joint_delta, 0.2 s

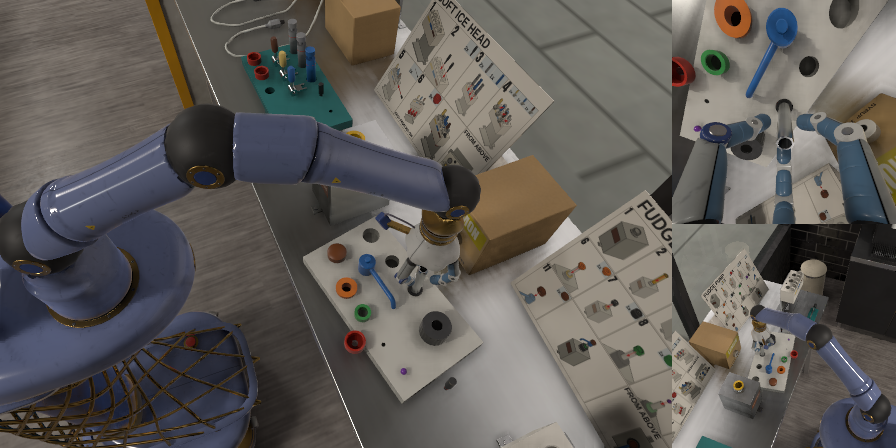R joints 17 51 1 64 0 64 -30, 629 -175 103, 1 0 -100, 97 23 1, 35, tips 0 -26 147, 22 12 146, -22 12 146. Torso joints 585. Camera 343 -461 847, 19 50 -84, 94 -34 1

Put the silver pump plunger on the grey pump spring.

R500500500500500500500491t500506500i497498501m504498501
